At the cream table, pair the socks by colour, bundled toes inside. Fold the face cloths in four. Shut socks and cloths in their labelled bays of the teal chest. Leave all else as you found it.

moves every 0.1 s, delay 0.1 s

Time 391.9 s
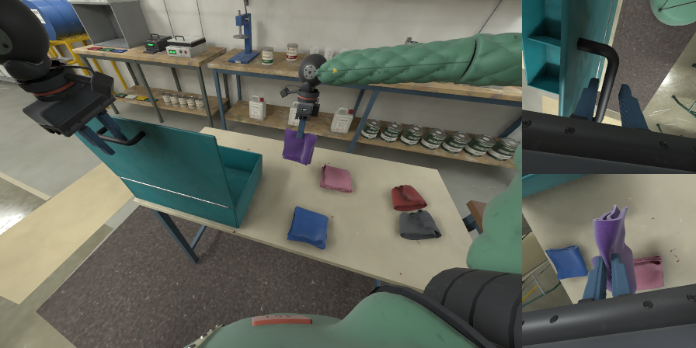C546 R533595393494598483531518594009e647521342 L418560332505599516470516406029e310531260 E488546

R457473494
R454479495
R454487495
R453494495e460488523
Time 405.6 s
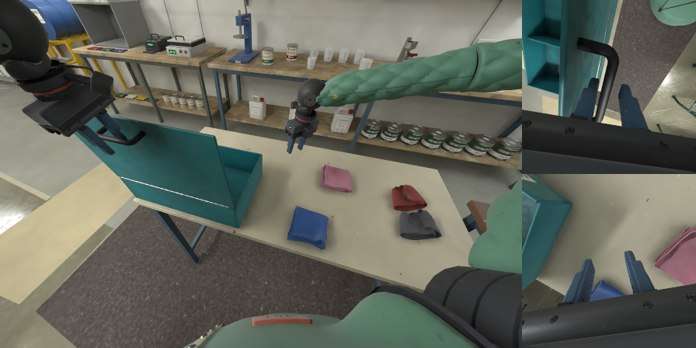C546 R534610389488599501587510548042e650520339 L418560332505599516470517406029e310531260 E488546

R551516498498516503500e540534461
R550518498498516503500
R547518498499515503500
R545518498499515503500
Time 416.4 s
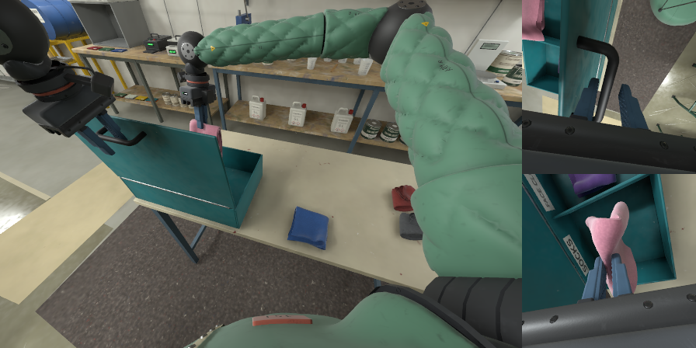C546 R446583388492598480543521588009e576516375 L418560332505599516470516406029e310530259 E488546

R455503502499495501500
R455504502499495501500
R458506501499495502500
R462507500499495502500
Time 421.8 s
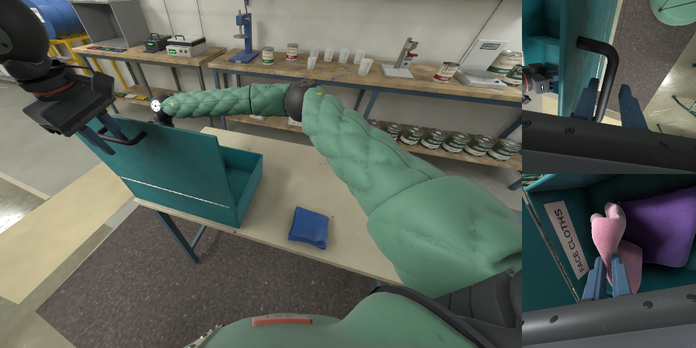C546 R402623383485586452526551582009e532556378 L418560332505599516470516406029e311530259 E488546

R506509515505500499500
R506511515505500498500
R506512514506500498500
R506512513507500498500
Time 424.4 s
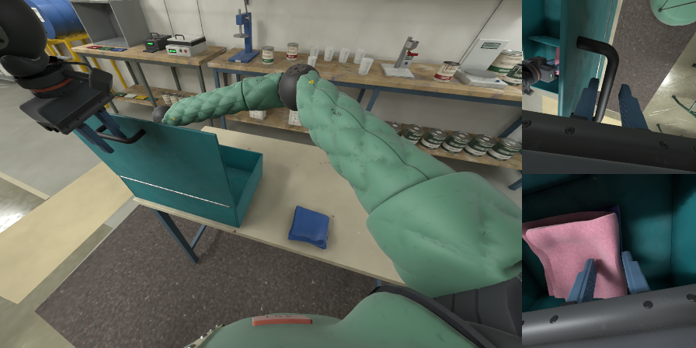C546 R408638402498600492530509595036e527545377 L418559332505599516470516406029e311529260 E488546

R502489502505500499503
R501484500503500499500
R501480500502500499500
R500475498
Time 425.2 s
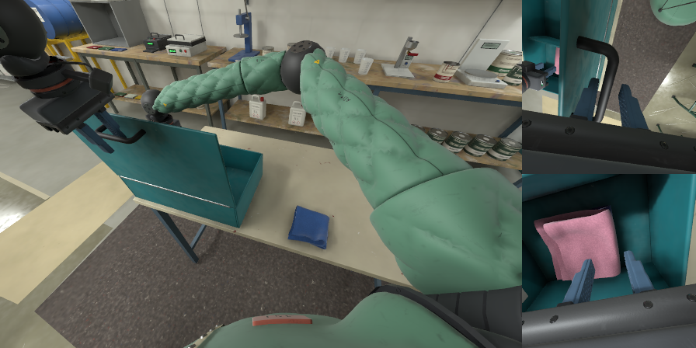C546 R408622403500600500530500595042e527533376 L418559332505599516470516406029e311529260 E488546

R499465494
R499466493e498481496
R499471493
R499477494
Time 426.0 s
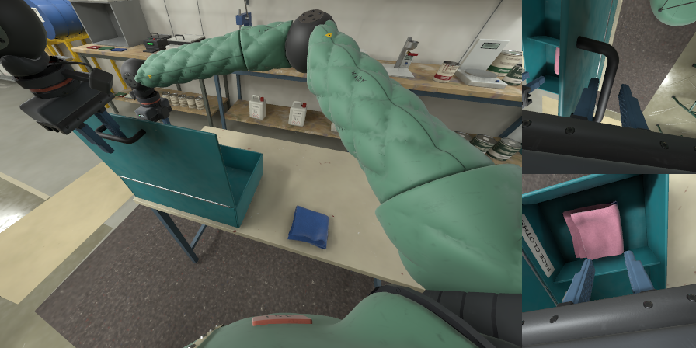C546 R407600399500600500530500595042e529520374 L418559332505599516470516406029e311529260 E488546

R501506497500500500496
R501512493500500500488
R502520489
R502525487501500500477
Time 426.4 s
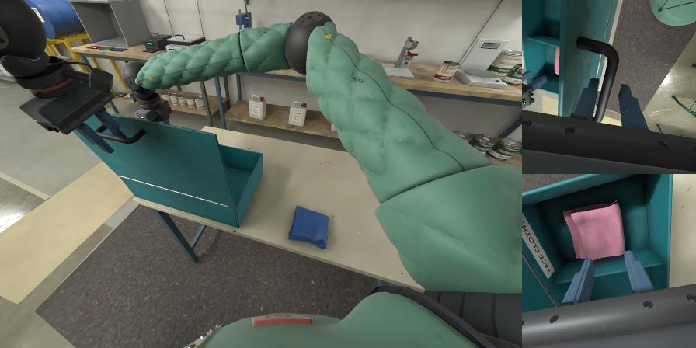C546 R407602398500600500530500595041e528521374 L418559332505599516470516406029e311529260 E488546

R502531485
R501533485500500501491
R501532487
R501532488500500500492
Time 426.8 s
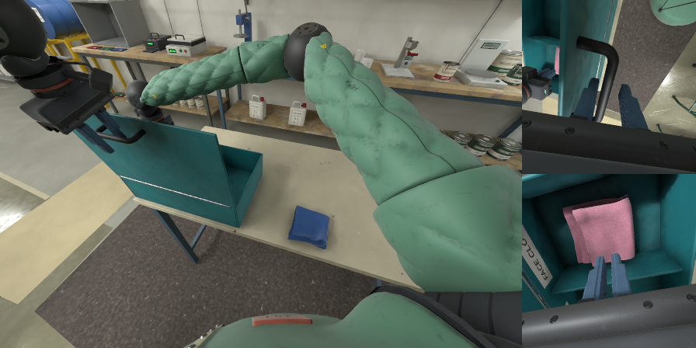C546 R407614392500600500530500595007e528526375 L418559332505599516470516406029e311529260 E488546

R500529490
R500527491
R500526493e494515500
R500525494e492512499
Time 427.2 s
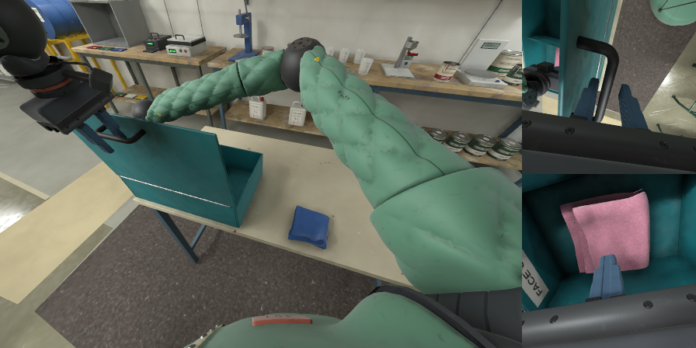C546 R407627388500600500530500595000e526533376 L418559332505599516470516406029e311529260 E488546

R499521495500500501500
R500518496
R501515498
R501513498
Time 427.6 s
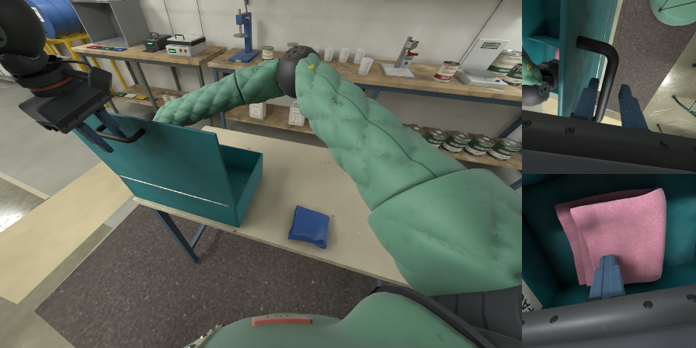C546 R406636386500600500530500595000e524537376 L418559332505599516470516406029e311529260 E488546

R501509498
R500505498
R500502497
R500501495
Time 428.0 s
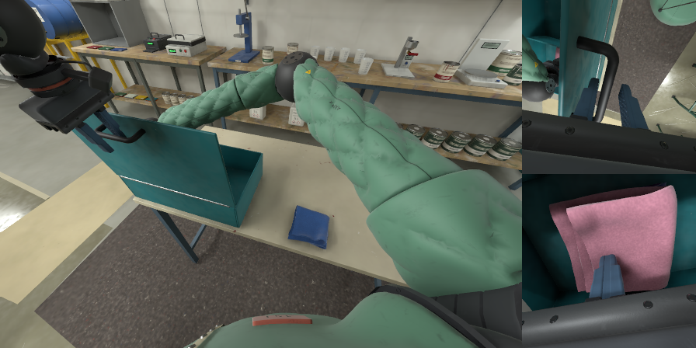C546 R406640386500600500530500595000e524539376 L418559332505599516470516406029e311529260 E488546

R500501494
R499500493
R499500493
R499500493
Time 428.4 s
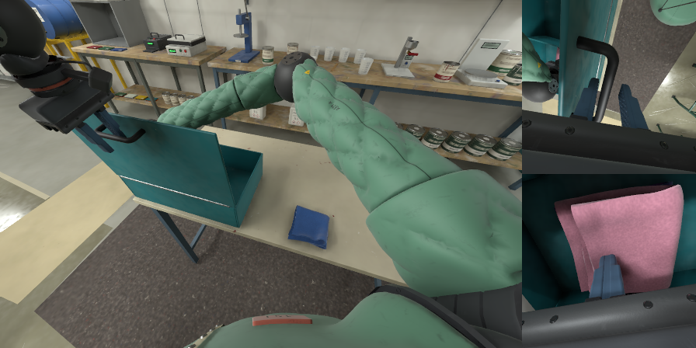C546 R405640384500600500530500595000e523539376 L418559332505599516470516406029e311529260 E488546

R499500494
R500500495
hold
hold
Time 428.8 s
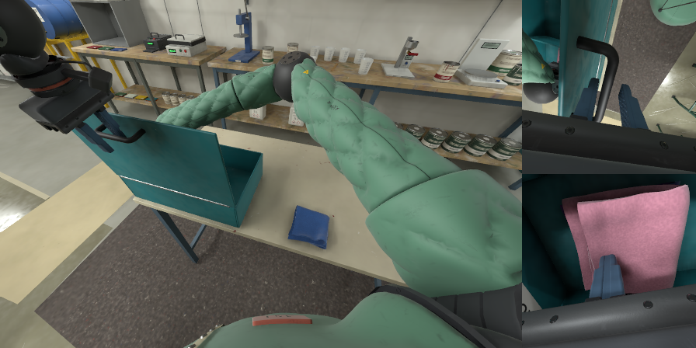C546 R405640381500600500530500595000e522539376 L418559332505599516470516406029e311529260 E488546

hold
R500500498
R500500496
R499500494
R499500494
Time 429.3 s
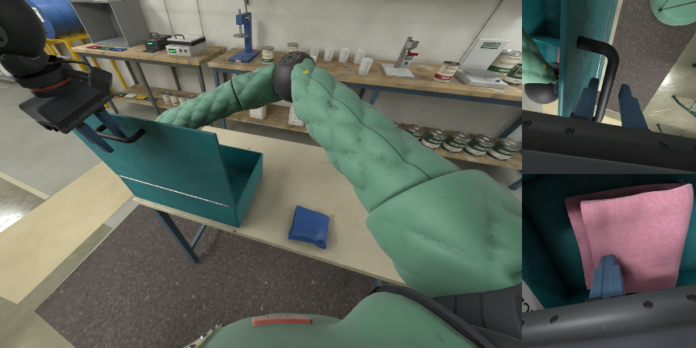C546 R404640381500600500530500595000e522539376 L418559332505599516470516406029e311529260 E488546

R499500494
R499500494
R499499495
R500497497
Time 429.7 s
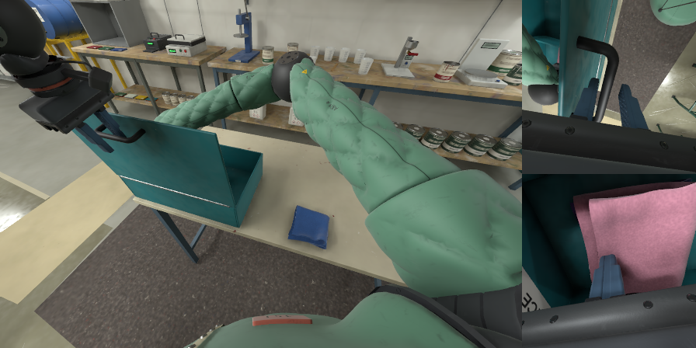C546 R403640378500600500530500595000e521539375 L418559332505599516470516406029e311529260 E488546

R501493498
R502489499
R501484500
R501479502
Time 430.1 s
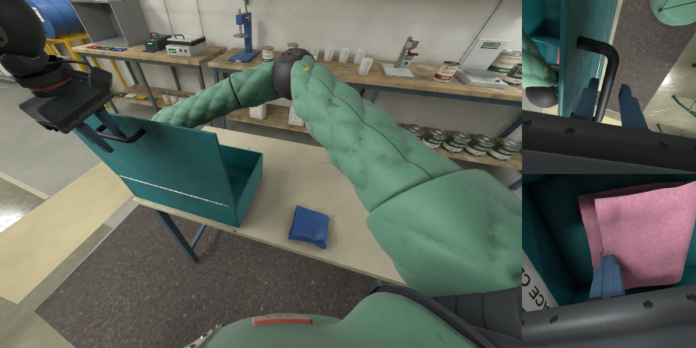C546 R403637378500600500530500595000e522537375 L418559332505599516470516406029e311529260 E488546

R501474505
R502470507500500500510
R503468509500500500508
R504468510500500500514
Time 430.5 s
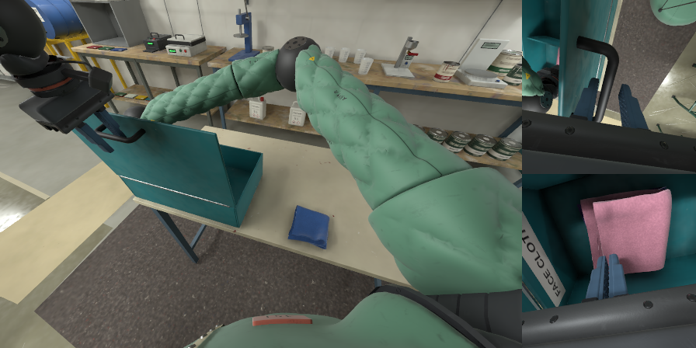C546 R403625380500600500530500595010e523532375 L418559332505599516470516406029e311529260 E488546

R505466512
R506465514500500500520e504485499
R506468515e504484498
R507471514500500500504e503489499
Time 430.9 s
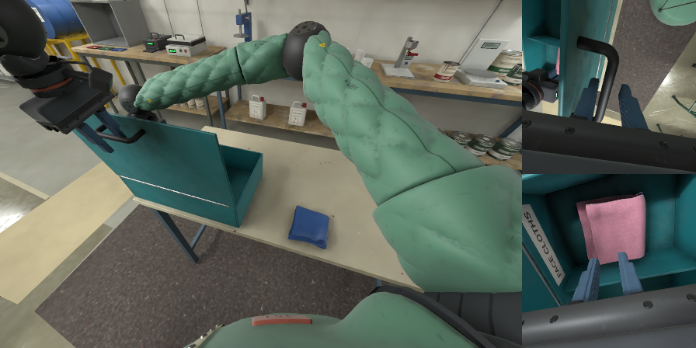C546 R405611386500600500530500595026e527525375 L418559332505599516470516406029e311530260 E488546

R506478511e502493499
R505484508e500497500
R503492504e498500500
hold
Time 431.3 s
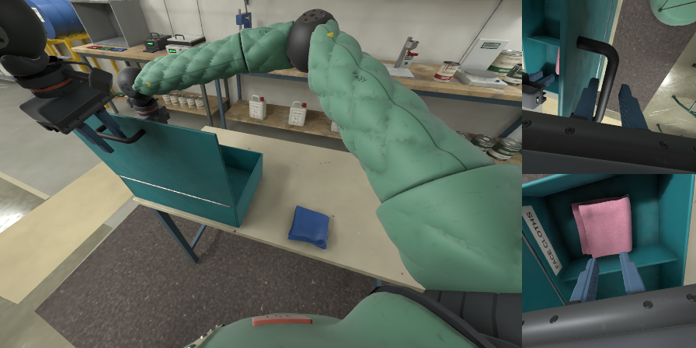C546 R407602391500600500530500595030e529520374 L418559332505599516470516406029e311530260 E488546

hold
hold
R508499497
R516499495499501500504
R527498493
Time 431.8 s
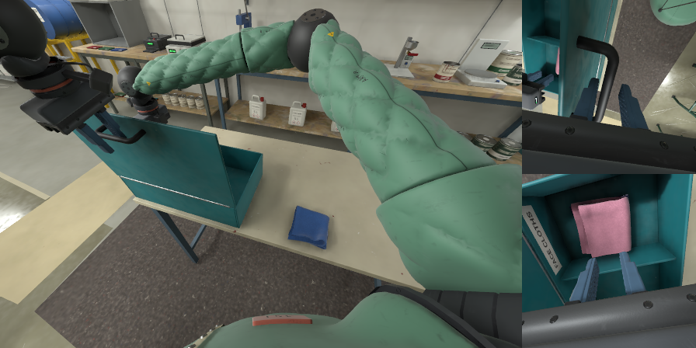C546 R408602391500600500530500595030e531520375 L418559332505599516470516406029e311530260 E488546

R535498492499500500507
R543498490498500501500
R548499488498500501504
R549499487498501500500
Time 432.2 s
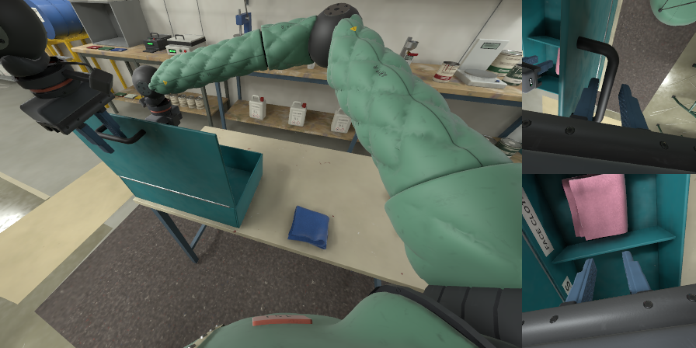C546 R421601387499600498531502595037e545518376 L418559332505599516470517406029e311530260 E488546

R550499486497501500500e545496500
R551500486e547496498
R551500486498500500500e548499497
R553501485497500500500e550500495
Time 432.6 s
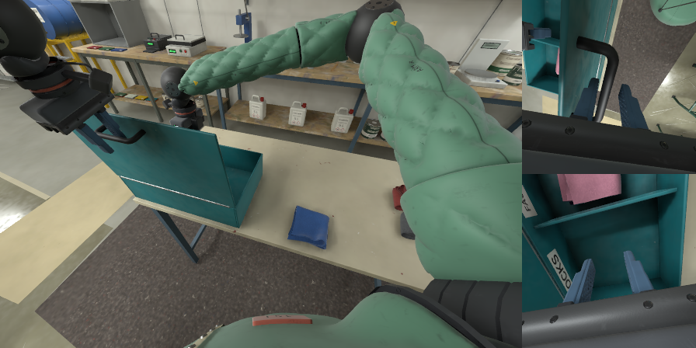C546 R442601382498600496532505595041e565515376 L418559332505599516470517406029e311530260 E488546

R552502485
R553503485498501501500
R552503484498501501500
R553504484497500500500
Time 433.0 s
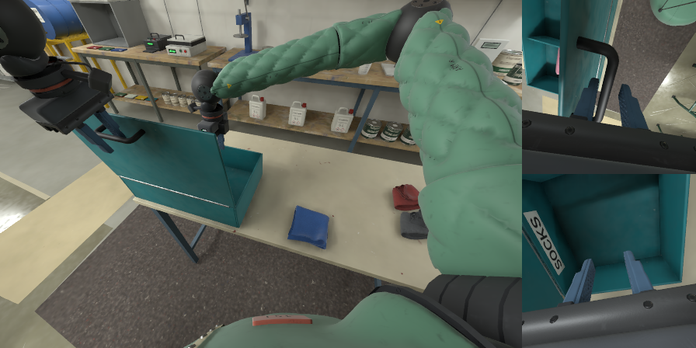C546 R464601376497600493532508594041e587515373 L418559332505599516470517406029e310530259 E488546

R552505484497500500500e550504485
R552506484
R551506483498501500500
R550507483497501500500
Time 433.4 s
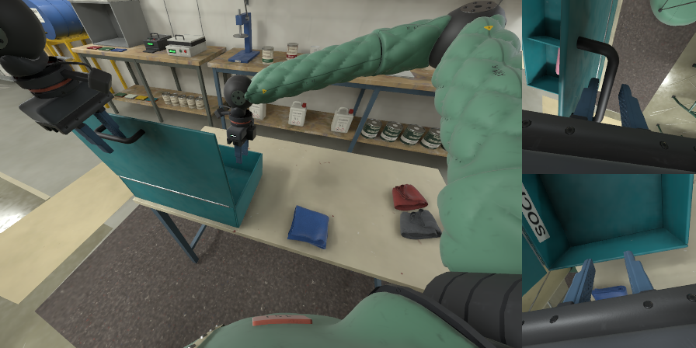C546 R485603369496599490532511594041e609517366 L418559332505599516470517406029e310530259 E488546

R548507484497500501500e545510478
R547510483498500501500e544510476
R546512482498500500500e544512475
R545517480497501500500e542516474
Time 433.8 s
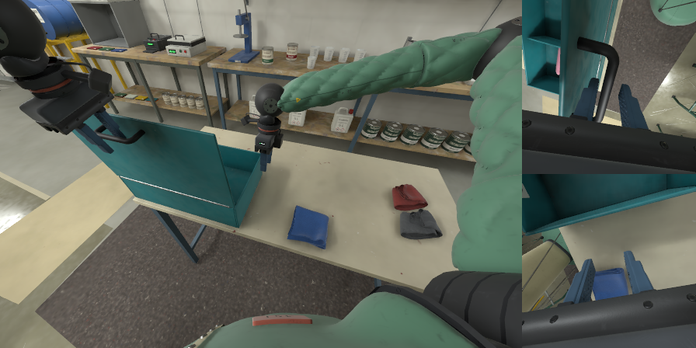C546 R505607362495599487533514593041e629521357 L418559332505599516470517406029e310530259 E488546

R545521479497501501500e543518471
R543524478497500501500
R542527478
R536528480498501500500
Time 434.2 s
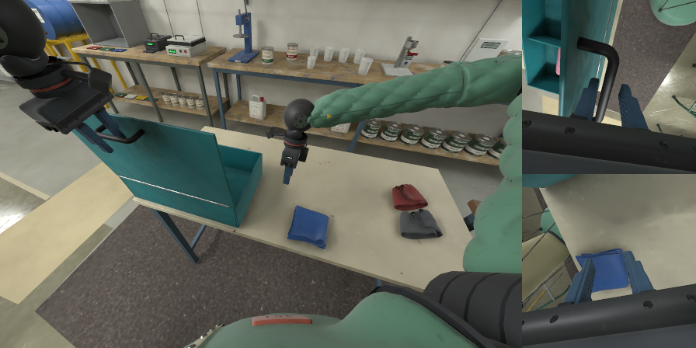C546 R524615354493598483533518592041e648529344 L418559332505599516470516406029e310530260 E488546

R533528481497501500500
R527527484497500501500e520516479
R523526488498500501500e517512482
R520526489
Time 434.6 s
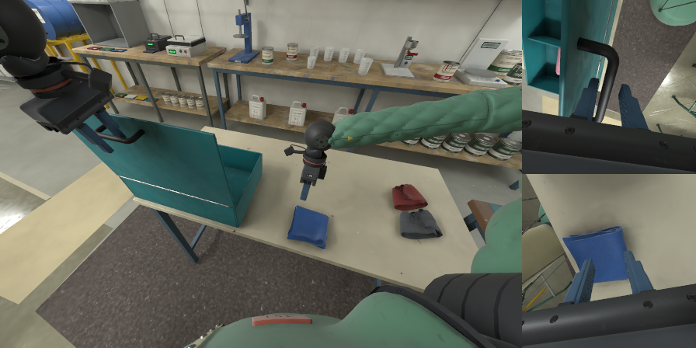C546 R538626347492598479534522592041e660537333 L418559332505599516470516406029e310530260 E488546

R517526491499500500500
R512523493499500500500
R509521494
R506516496
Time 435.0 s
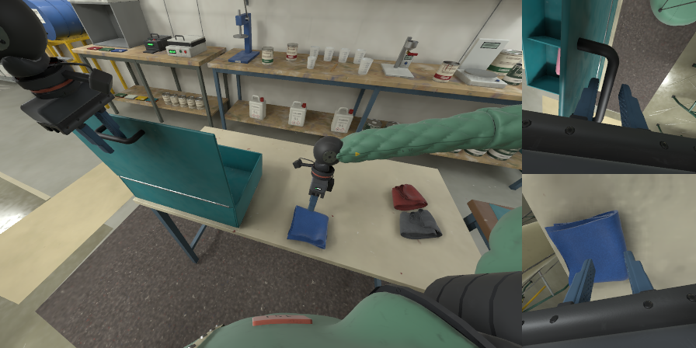C546 R545637343492597477534524591041e665543327 L418559332505599516470516406029e310530260 E488546

R503511497499500500500
R501505499
hold
R500501499
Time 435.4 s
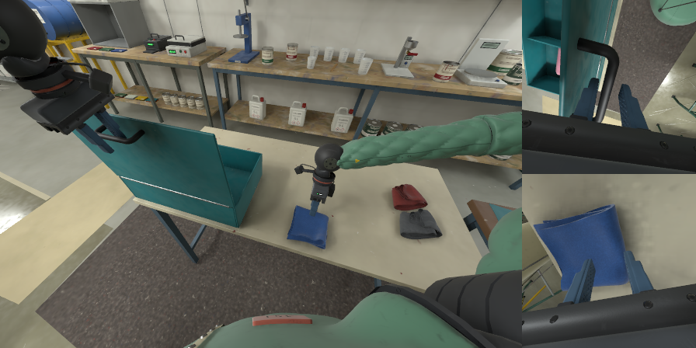C546 R546642342492597476534525591041e665545327 L418559332505599516470516406029e310530260 E488546

hold
hold
R500500499
hold
R499500499
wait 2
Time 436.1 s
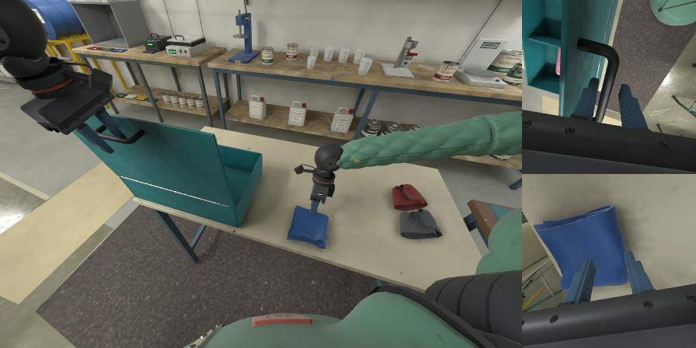C546 R546642342492597476534525591041e665545327 L418559332505599516470516406029e310530260 E488546

R500501499
hold
R500502499
R500503500
R500506501
R501509502501499501500e497500503
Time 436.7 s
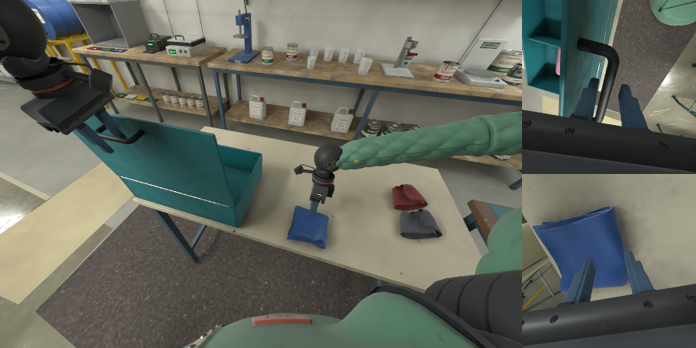C546 R546643342492597476534525591041e665545327 L418559332505599516470516406029e310530260 E488546

R501510501
R501510500
R500510499
R500509499
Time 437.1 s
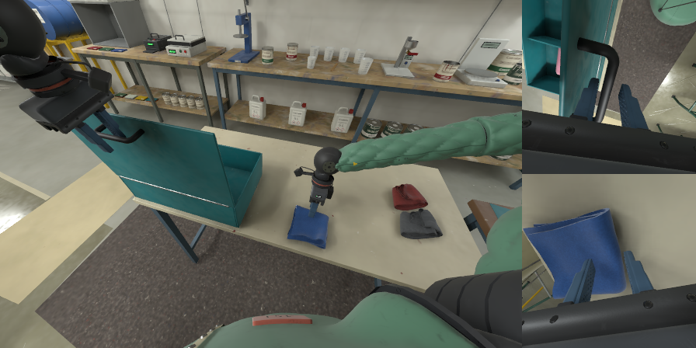C546 R546646343491597477533525591041e664545328 L418559332505599516470516406029e310530260 E488546

R500507500
R500505500
hold
hold
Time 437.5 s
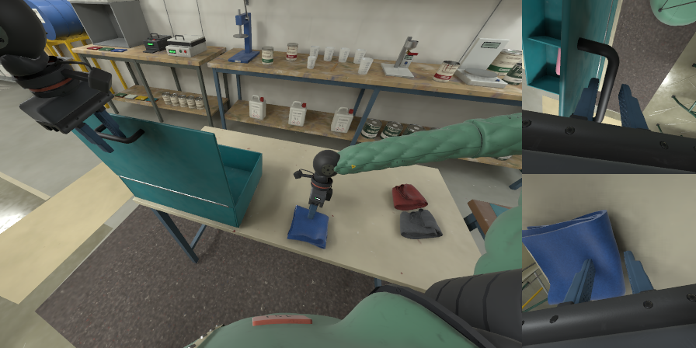C546 R546649343491597477533525591041e664547329 L418559332505599516470516406029e310530260 E488546

hold
R500502499
hold
R500503499
R500503499
R500503498
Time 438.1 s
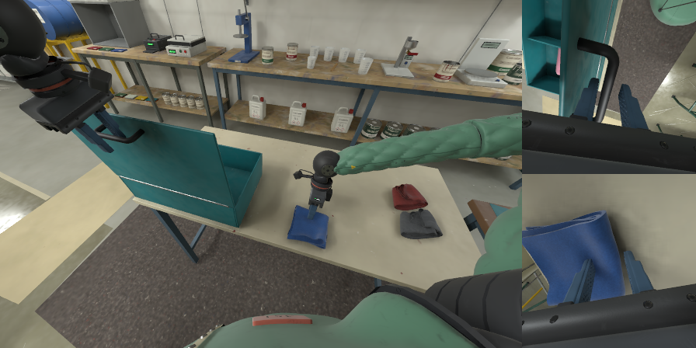C546 R546649343491597477533525591041e664547329 L418559332505599516470516406029e310530260 E488546

hold
hold
R500502499
R500502498500500500495
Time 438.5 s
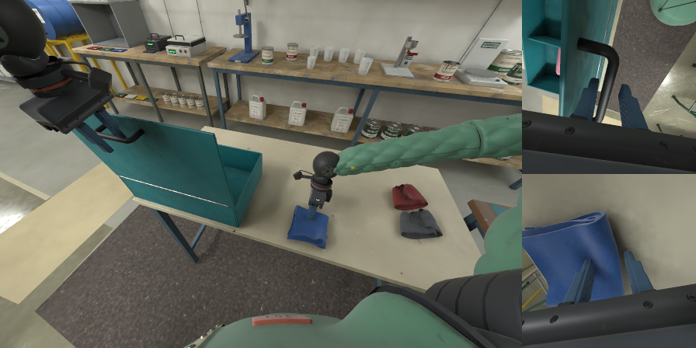C546 R546650343491597477533525591041e664547329 L418559332505599516470516406029e310530260 E488546

R499502497
R499502496500500500489
R499502496
R499502496501500500493
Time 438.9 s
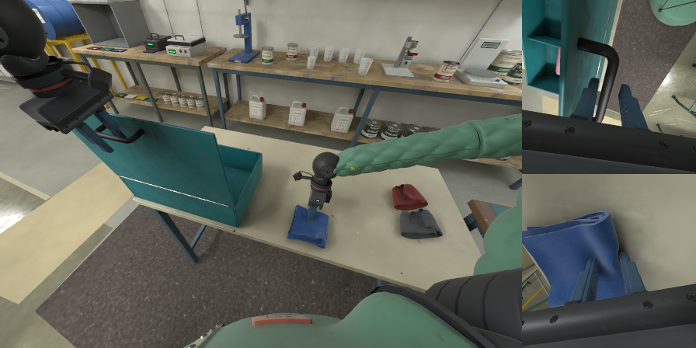C546 R546650342491597477533525591030e663547329 L418559332505599516470516406029e310530260 E488546

R499502495
R499502495500500500494
R499502495
R499502495500500500491
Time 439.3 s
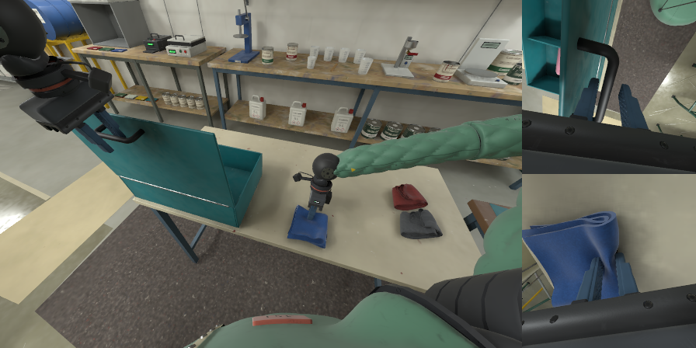C546 R546650341491597477533525591019e663547329 L418559332505599516470516406029e310530260 E488546

R498502495
R499503496500500500493
R499503497500500500493
R500503498500500500495
